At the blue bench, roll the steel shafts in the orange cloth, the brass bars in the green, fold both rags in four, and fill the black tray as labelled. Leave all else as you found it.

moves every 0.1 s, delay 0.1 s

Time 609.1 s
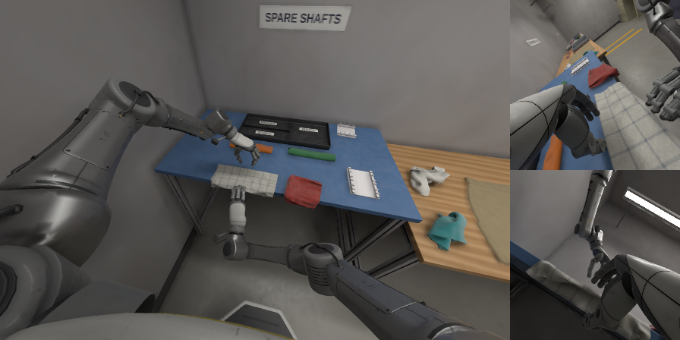C546 R481663364505534594502406534060t512513634i525589635m506589635r489589631e549628281 L490640398504600500401504514043t514479634i525419635m506419635r489419632e424546342 E512546

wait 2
R501499499t500497500i500503500m500503500r500503500 L501500498500501500500
R501499500t499494499i500506500m500506500r500506500 L501502498
R502499502 L501504498500501500500
R502499503t500497500 L500505498500501500500
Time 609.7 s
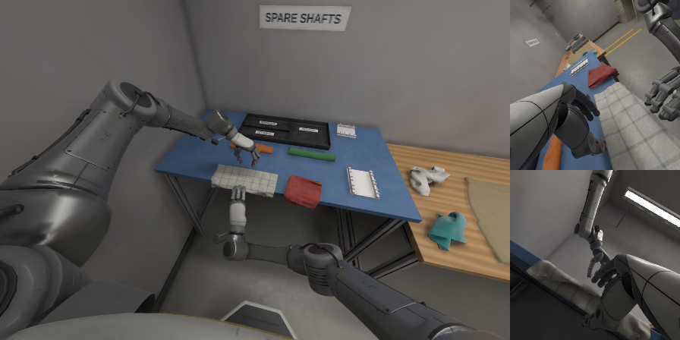C546 R481663365505534594502406534068t512509634i525593635m506593635r489594631e548628281 L490641398504600499401504515043t514479634i525419635m506419635r489419632e424547343 E512546

R502499503 L500506498500502500500
R501499503 L501507498
R502499505 L501507497500501501500
R502498506 L501506498501501501500
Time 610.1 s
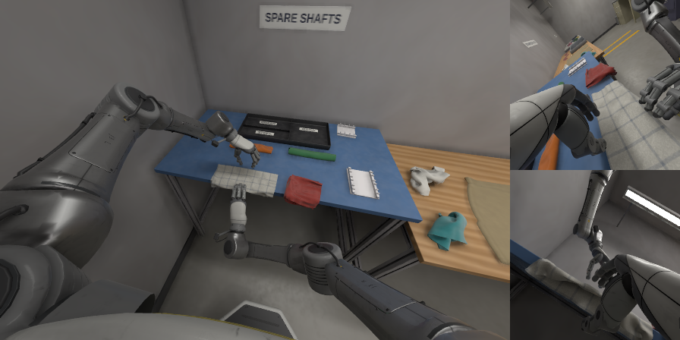C546 R481663366505534594502406534071t511507634i525594635m506595635r489595631e548627282 L490644397504600499402504517043t514479634i525419635m506419635r489419632e425550343 E512546

R503498507 L501505498501501500500
R503498509 L501505498500501500500
R504499510 L500505498500501500500
R503499510 L500505499
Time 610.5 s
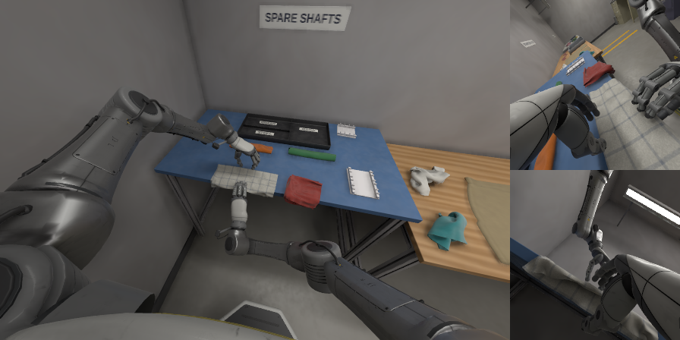C546 R482663371505534594502406534071t511507634i525594635m506595635r489595631e547626283 L490647397503600499402503519043t514479634i525419635m506419635r489419632e426552343 E512546

R504499509 L500505499
R503498509 L501505498500501500500
R504497508 L501505498
R503495506 L501505498
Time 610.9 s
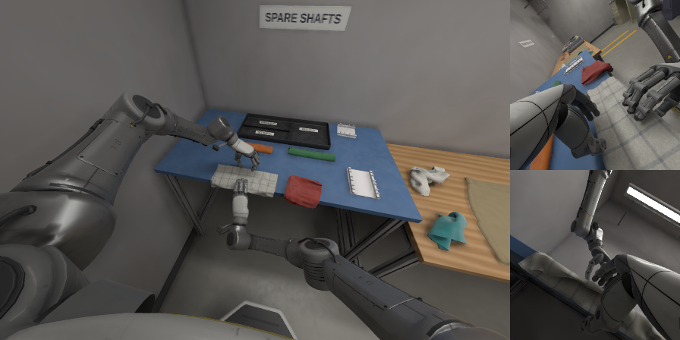C546 R483663374505534594502406534071t511507634i525594635m506595635r489595631e546625284 L490649397504600499402504519043t514479634i525419635m506419635r489419632e427554343 E512546

R502493503 L500505498
R501492500 L501505498
R501491498 L501505498
R501491497 L501504498
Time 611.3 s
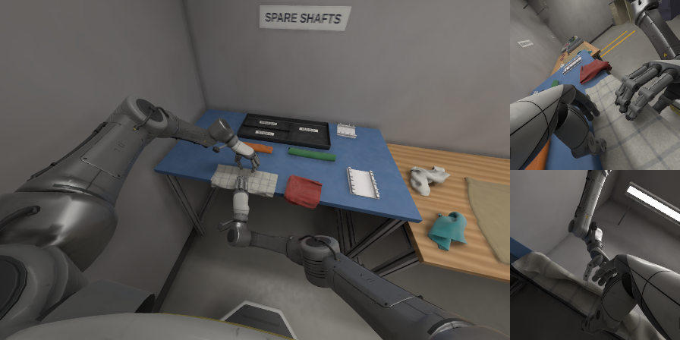C546 R483661376505534594502406534071t511507634i525594635m506595635r489595631e548624286 L490652397504600499402504520043t514479634i525419635m506419635r489419632e428557343 E512546

R500490495 L500503499
R500490495e505497505 L500502499
R500491495e504496505 L500501498
R500490496 L501501498
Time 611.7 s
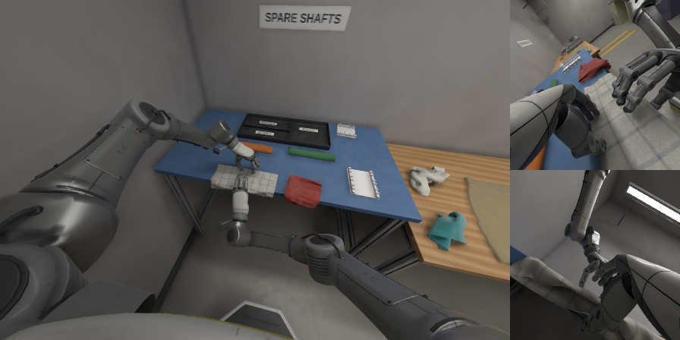C546 R483657375505534594502406534073t511505634i525594635m506595635r489595631e550623287 L490654397504600499402504520043t514479634i525419635m506419635r489419632e428558343 E512546

R500490497 L501501499
R501490498
R501490499 L500501498
R501490499
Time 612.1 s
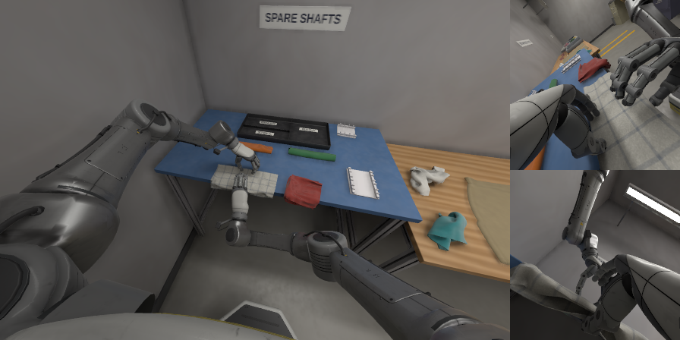C546 R483654374505534594502406534071t511507634i525594635m506595635r489595631e552623288 L490654397504600499402504520044t514479634i525419635m506419635r489419632e428559343 E512546

R500492499
R500494498
Lt500501500
hold
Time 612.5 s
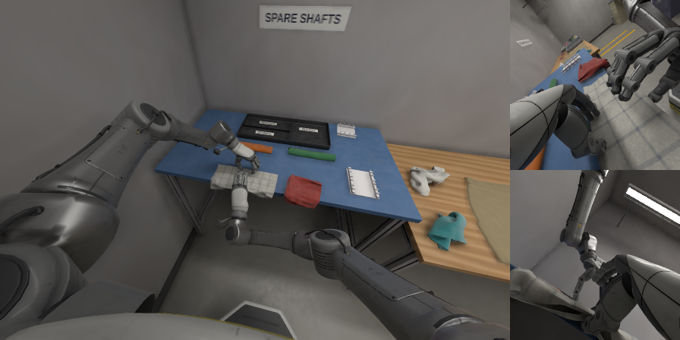C546 R483651374505534594502406534071t511507634i525594635m506595635r489595631e554622289 L490654397503600500402503520043t514479634i525419635m506419635r489419632e428559343 E512546

L501501498
hold
Rt500502500i500497500m500498500r500498500
Rt501505500i500494500m500495500r500495500
R501500499i500494500
Rt501505500i500494500m500495500r500495500
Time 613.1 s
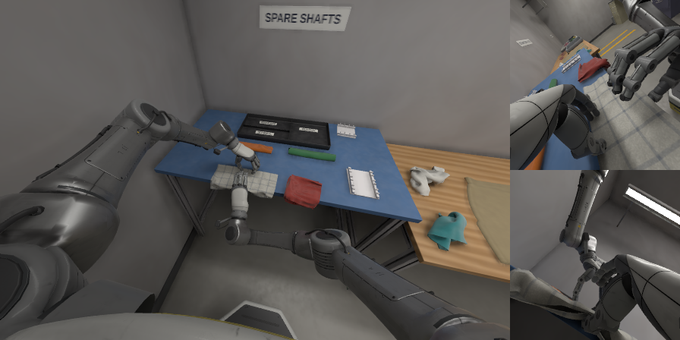C546 R483651374505534594502406534063t512510634i525589635m506591635r489591631e554622289 L490655397503600500402503520044t514479634i525419635m506419635r489419632e428559343 E512546

R501500498t501504500i500495500m500495500r500495500
R501500498500501500500t501504500i500495500m500495500r500495500
R502501498t501504500i500495500m500495500r500495500
R501501498t501504500i500495500m500495500r500495500 Lt500500501
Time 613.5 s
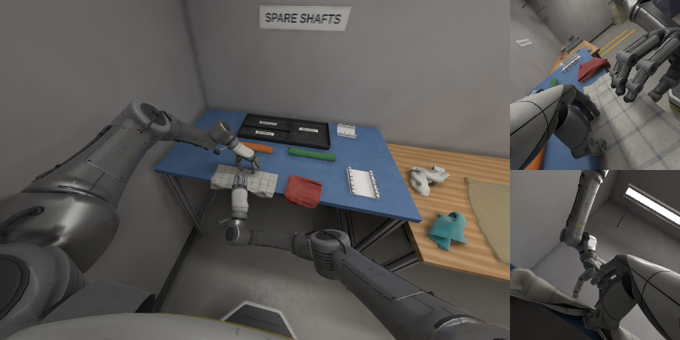C546 R483651374506534594502406534054t513514634i525584635m506585635r489586631e553622289 L490655397503600500402503520044t514479634i525419635m506419635r489419632e428559343 E512546

Rt501504500i500495500m500495500r500495500
R501500498t501504500i500496500m500495500r500495500
R502501498t501504500i500496500m500495500r500495500
R502501498500501500500t501504500i500496500m500495500r500495500
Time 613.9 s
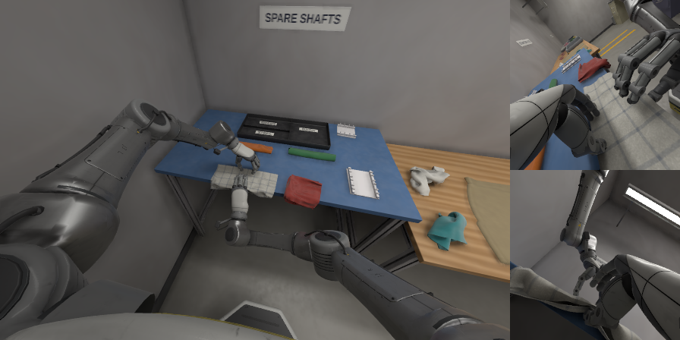C546 R483652374506534594502406534042t514520634i525577635m506578635r489579631e553623289 L490654397503600500402503520044t514479635i525419635m506419635r489419632e428559343 E512546

R501500498t501504500i500496500m500495500r500495500
R500500498t501504500i500496500m500495500r500495500
R501500498t501504500i500496500m500495500r500495500 Lt500501500
R501500498t501504500i500496500m500495500r500495500
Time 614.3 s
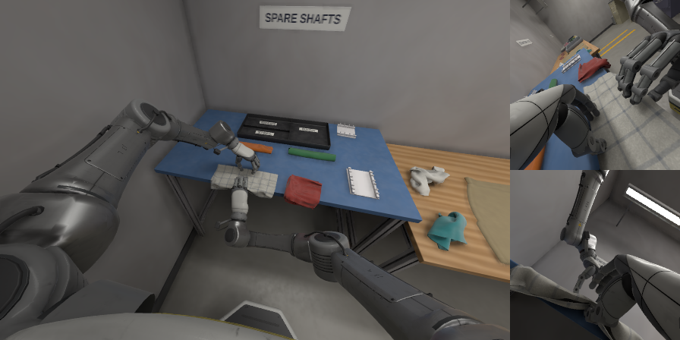C546 R483653373507534594502406534031t514524634i525572635m506572635r489572631e553623288 L490654397503600500402503520044t514479635i525419635m506419635r489419632e428558343 E512546

R501500498500501501500t501504500i500496500m500495500r500495500
R501501498t501504500i500496500m500495500r500495500 Lt500501499
Rt501504500i500496500m500495500r500495500
R502501499t501504500i500496500m500495500r500495500
